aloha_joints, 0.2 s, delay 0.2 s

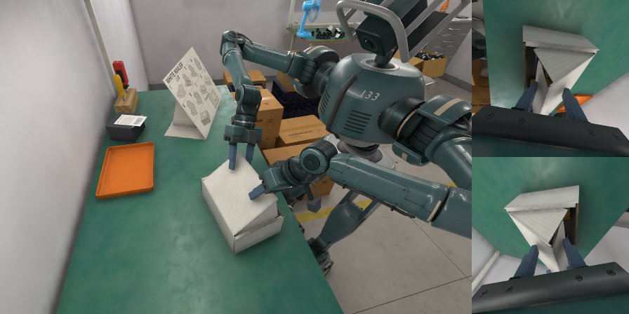R joints 106 41 -107 119 -97 50 -12, 449 -49 140, 32 42 -85, -94 1 -35, 49. L joints 102 46 -102 118 -94 54 -19, 451 76 140, 30 -42 -86, 95 0 33, 49. Torso joints 332. Base. Camera 721 394 632, -38 -65 -66, -88 48 3
[1.788, 0.805, -1.786, 2.068, -1.646, 0.935, -0.334, 0.45, 1.854, 0.708, -1.862, 2.069, -1.698, 0.879, -0.202, 0.44, 0.332, 0.000, 0.000, 0.000]

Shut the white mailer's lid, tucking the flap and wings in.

[1.705, 0.857, -1.839, 2.236, -2.155, 0.867, -0.088, 0.44, 1.770, 0.732, -1.915, 2.230, -2.246, 0.882, 0.095, 0.44, 0.332, 0.000, 0.000, 0.000]
